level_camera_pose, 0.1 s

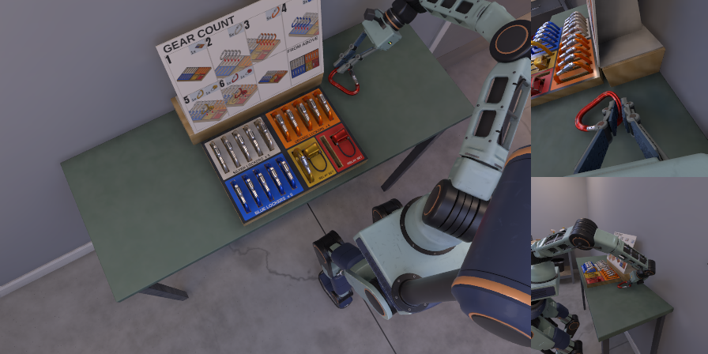R 231 1108 735, -64 71 -29, -41 0 91, 10. Base. Camera 1143, 0 95 32, 100 0 0
R558777434436571471459500591010 B500500500

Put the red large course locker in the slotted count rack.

R559768429437572472459500591000
